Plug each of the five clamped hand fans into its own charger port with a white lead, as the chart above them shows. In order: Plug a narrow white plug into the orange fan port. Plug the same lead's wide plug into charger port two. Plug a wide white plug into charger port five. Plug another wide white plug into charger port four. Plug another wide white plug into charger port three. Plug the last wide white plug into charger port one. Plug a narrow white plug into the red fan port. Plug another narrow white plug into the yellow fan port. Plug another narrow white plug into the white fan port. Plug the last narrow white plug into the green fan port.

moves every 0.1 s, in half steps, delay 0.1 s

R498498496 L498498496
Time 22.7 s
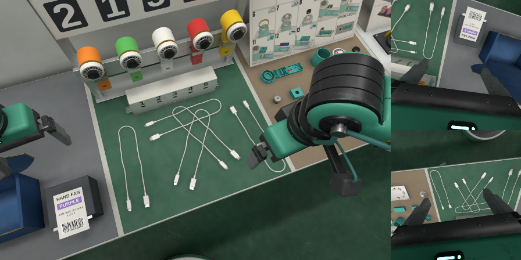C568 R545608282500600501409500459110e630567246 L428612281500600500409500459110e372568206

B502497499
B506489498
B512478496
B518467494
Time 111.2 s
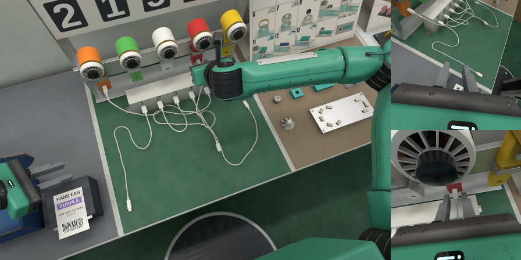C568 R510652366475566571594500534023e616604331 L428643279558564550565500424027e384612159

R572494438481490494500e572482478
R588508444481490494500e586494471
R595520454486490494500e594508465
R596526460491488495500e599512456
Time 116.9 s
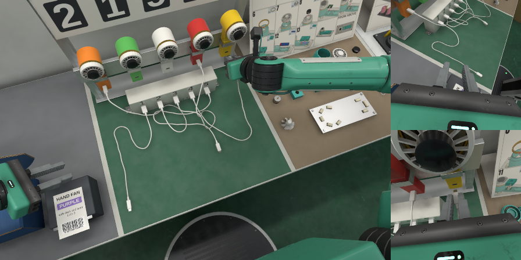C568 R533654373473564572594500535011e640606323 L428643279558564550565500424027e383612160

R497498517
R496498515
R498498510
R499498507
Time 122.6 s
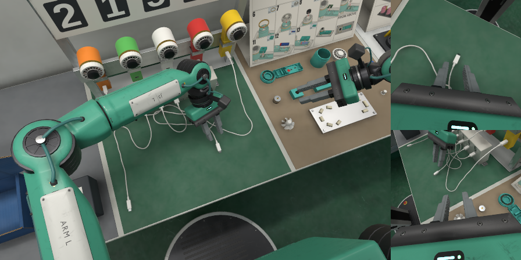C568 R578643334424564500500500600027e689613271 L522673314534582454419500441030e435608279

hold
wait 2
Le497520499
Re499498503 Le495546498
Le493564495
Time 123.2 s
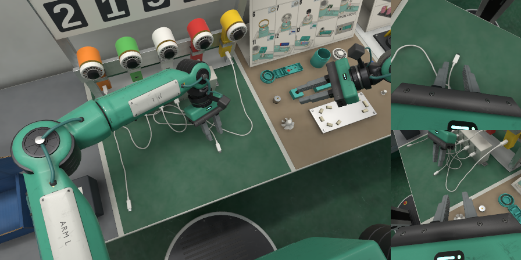C568 R578643334424564500500500600027e689612271 L522673314533582454419500441030e434613279

Le497570495
Le502566495
R498498496
Le504518500
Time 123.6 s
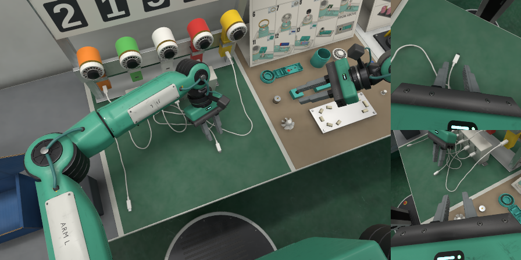C568 R578643334424564500500500600027e689612271 L522673314534582454419500441030e434625278

hold
hold
hold
L506502490499508498500
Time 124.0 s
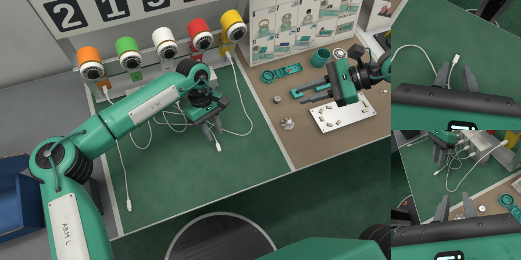C568 R578643334424564500500500600027e689612271 L522673314534582454419500441030e434626278

L509508482496518495500
L511510481494522496500
L509512482494520496500
L506512486496520497500
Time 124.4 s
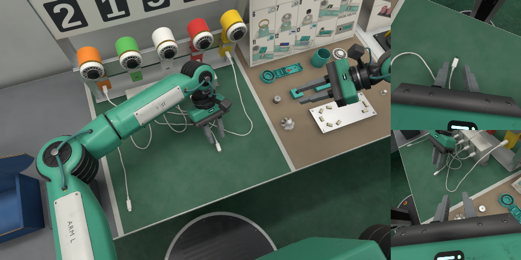C568 R578643334424564500500500600027e689612271 L524675312530580448413500450030e437628279

L505512487496518497500
L504510489496514497500
L503512492497512499500
L501516493497510499500
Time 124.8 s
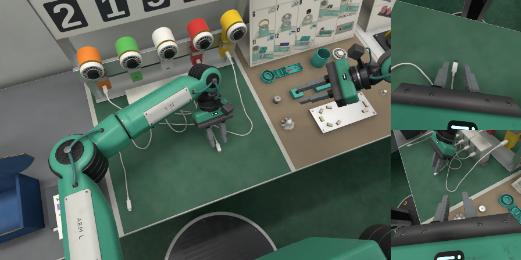C568 R578643334424564500500500600027e689612271 L525678310524577442407500462030e441630281

L501520493
L499518494
L500512496
hold
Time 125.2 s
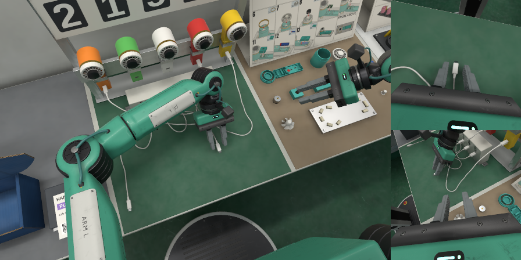C568 R578643334424564500500500600027e689612271 L526682308522577440406500466030e443633281

hold
L499498498500500500470
hold
hold
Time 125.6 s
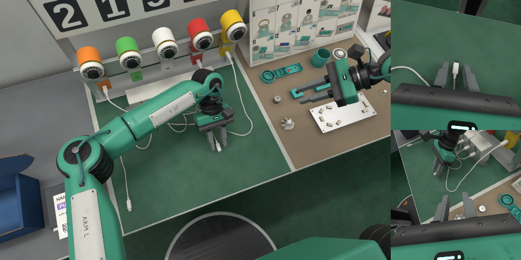C568 R578643334424564500500500600027e689612271 L526683309522577439406500466017e443633281

hold
hold
hold
L499478498503496501500
L499460498503490501500
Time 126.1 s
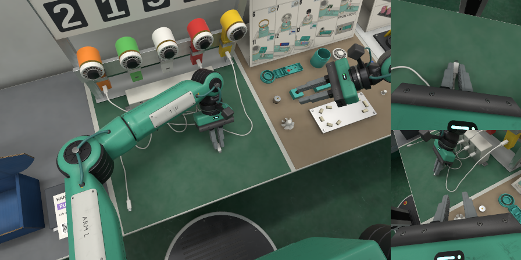C568 R578643334424564500500500600027e689612271 L526681309522577440406500465011e443632281

L499456498503482501500
L499460498503472501500
L500464500503466501500e462480485
L498468501503464501500
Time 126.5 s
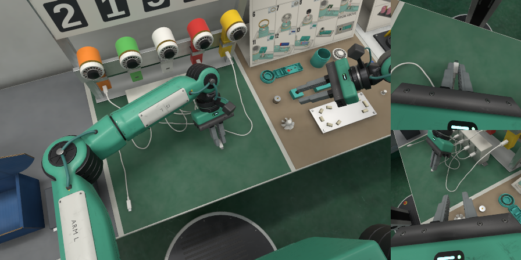C568 R578643334424564500500500600027e689612271 L526673309531578446413500450011e438629279

L497470504504462503500
L495474504504462503500
L495474507503462501500
L493474508503462501500
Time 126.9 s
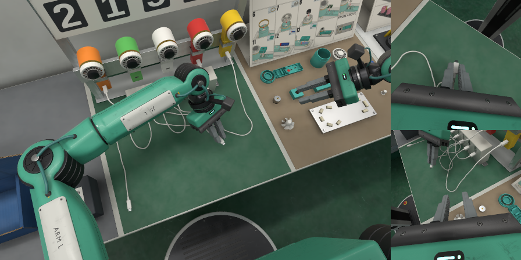C568 R578643334424564500500500600027e689612271 L525667310543580459431500428011e429625276

L489474510502462504500
L488476512502462504500
L486480513501462502500
L485482514501462502500
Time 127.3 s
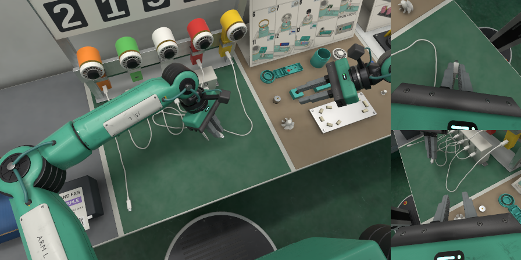C568 R578643334424564500500500600027e689612271 L523662313552582474455500411011e422621271

L486482516501462502500
L484484517501462502500
L482486518501462502500e475478481
L482488518503462501500e478478482
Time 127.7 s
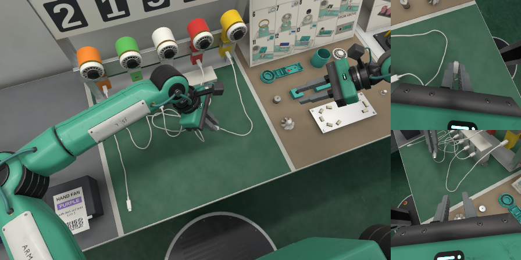C568 R578643334424564500500500600027e689612271 L520659318556582492487500401011e414616266

Re498502505 L480490519503462501500e479480484
L480492519500462500500e481480485
L480492519500462500500
L480490519502462499500
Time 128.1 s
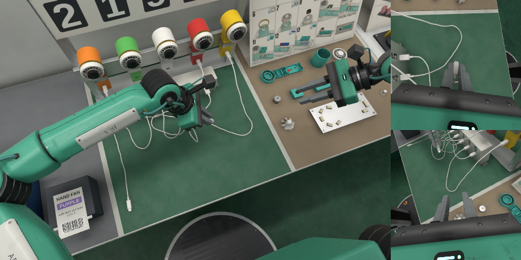C568 R578643334424564500500500600027e689612271 L516657322556583509516500401011e410611262

L477494518501462497500
L478492519501462497500
L478492519502462499500
L478492519502462499500
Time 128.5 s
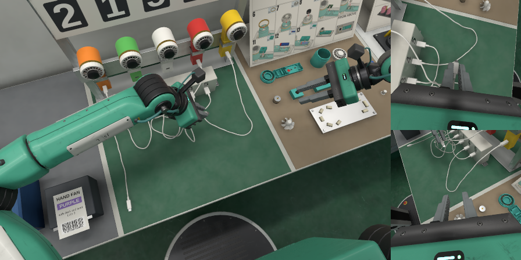C568 R578643334424564500500500600027e689612271 L512656326553582524541500409011e407609259

L480490519501462497500
L479492517503462496500
L477492518504462498500
L476492519504462498500
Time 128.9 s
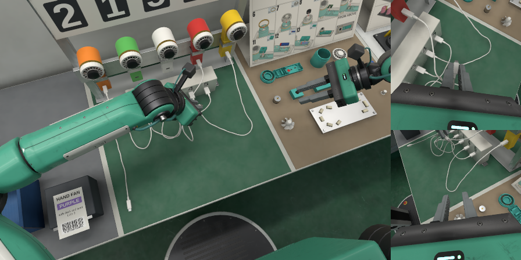C568 R578643334424564500500500600027e689612271 L506654332544580541568500427011e405604257

L477492518505462496500
L479492517505462496500e503488501
L477492518505462497500
L480492519505462497500
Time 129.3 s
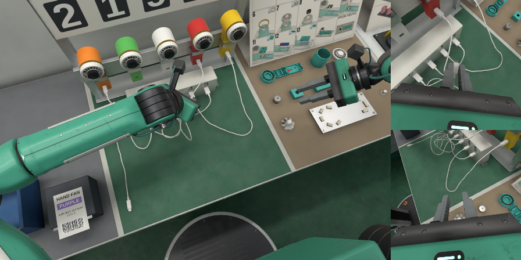C568 R578643334424565500500500600027e689612271 L502653336534578553584500446011e405602256

L479494517505462497500
L477494518508462498500
L478494519508464498500
L480494519508464498500
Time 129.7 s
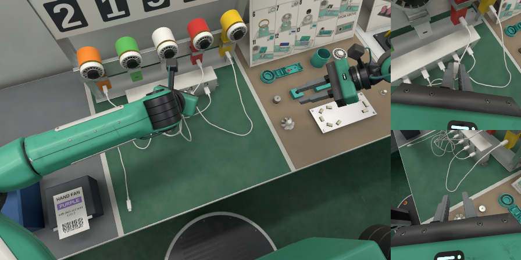C568 R578643334424564500500500600027e689612271 L497652341516574566597500476011e408603259

L480496519509462500500
L480496519509462500500e525498523
L482498518509462500500
L483498520507462501500
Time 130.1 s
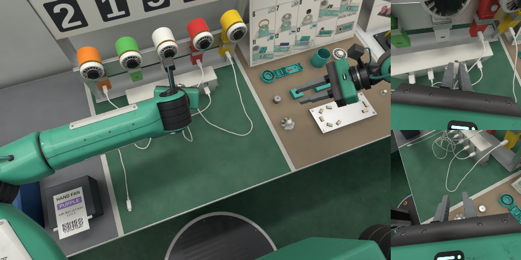C568 R578643334424564500500500600027e689613271 L493651345499570572600500501011e411603262

L483502520507466501500
L483502520508470503500
L483504524506474504500
L485506528505478502500
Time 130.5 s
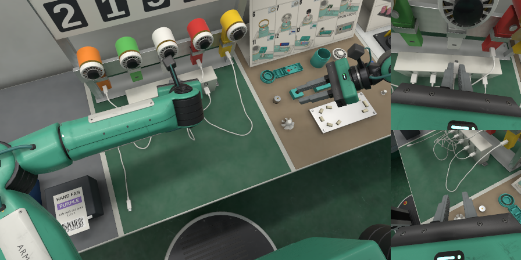C568 R578643334424565500500500600027e689613271 L489652351478565572596501528011e419605269

L486508527504486500500
L487508524503494501500
L493504512
hold
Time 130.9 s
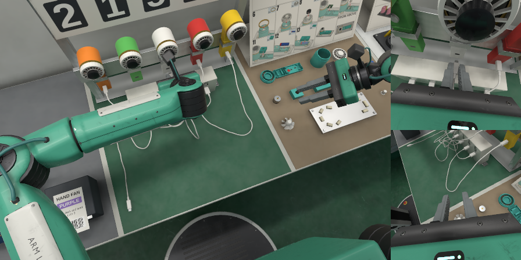C568 R578643334424565500500500600027e689613271 L487654356473564572594501535011e421607271

L499498498
hold
hold
L498498501504498500500e504498503
L495496504508498503500e504496503
